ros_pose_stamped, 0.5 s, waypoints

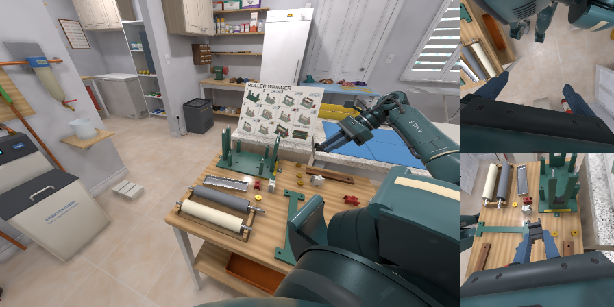R 252 -634 208, 47 43 -77, 68 -74 0, 24. L 260 124 419, 0 0 -100, 0 100 0, 110. Base. Head -39 34. Camera 98 -55 509, 64 -51 -57, -62 -78 0
right_pose: {position: {x: 0.2521, y: -0.6341, z: 0.2082}, orientation: {x: -0.877, y: -0.342, z: -0.315, w: 0.122}}
right_gripper: {position: 0.0244}
left_pose: {position: {x: 0.2601, y: 0.1243, z: 0.4185}, orientation: {x: 0.000, y: 1.000, z: 0.000, w: 0.001}}
left_gripper: {position: 0.1100}
base: {forward: 0.0000, left: 0.0000, turn_left: 0.000}
head: {pan: -0.674, tilt: 0.601}

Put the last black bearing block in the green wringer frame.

right_pose: {position: {x: 0.2525, y: -0.6343, z: 0.2078}, orientation: {x: -0.877, y: -0.342, z: -0.315, w: 0.122}}
right_gripper: {position: 0.0164}
left_pose: {position: {x: 0.2603, y: 0.1242, z: 0.4184}, orientation: {x: 0.000, y: 1.000, z: 0.000, w: 0.000}}
base: {forward: 0.1021, left: 0.0708, turn_left: 0.003}
